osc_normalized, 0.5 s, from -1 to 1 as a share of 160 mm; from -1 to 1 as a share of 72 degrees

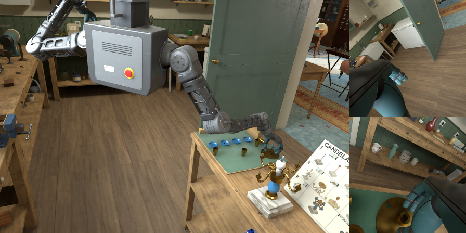R 419 -679 35, 0 1 -100, 25 -97 -1, 38, tips 15 20 124, 23 73 125, 6 74 125, -10 40 66. L 325 501 572, 0 0 -100, -100 0 0, 96, tips 15 12 123, 21 -106 124, 4 -106 125, -13 -107 122. Base. Camera -964 -666 861, 81 36 -46, 43 -90 6

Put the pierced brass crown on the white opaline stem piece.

[-0.002, -0.003, -0.011, 0.000, 0.000, 0.007, 0.20, 0.000, 0.000, 0.000, 0.000, 0.000, 0.000, 0.000, 0.000, 0.000, 0.000, 0.000, 0.000, 0.000, 0.000, 0.000, 0.000, 0.000, 0.000, -1.00, 0.000, 0.000, 0.000, 0.000, 0.000, 0.000, 0.000, 0.000, 0.000, 0.000, 0.000, 0.000, 0.000, 0.000, 0.000]
